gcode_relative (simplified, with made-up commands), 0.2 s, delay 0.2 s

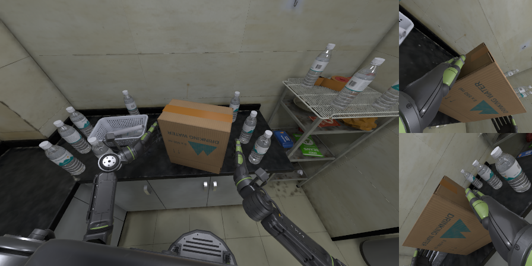R 425 -32 995, 52 85 -7, 84 -52 -17, 30, tips 56 104 74, 27 144 97, 4 153 102, -18 144 98, -40 123 85. L 461 198 1001, 25 -97 -6, -95 -26 16, 29, tips 55 -104 74, 27 -144 97, 4 -153 102, -18 -145 97, -40 -122 85. Base. Head 7 46. Camera 100 10 1436, 68 8 -73, 12 -99 0

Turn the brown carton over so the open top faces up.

T1 G91 G1 X3.8 Y8.8 Z-1.6 A0.1 B-0.5 C0.3 S29.6
T2 G91 G1 X0.1 Y-9.6 Z-1.1 A0.0 B0.0 C0.2 S29.0
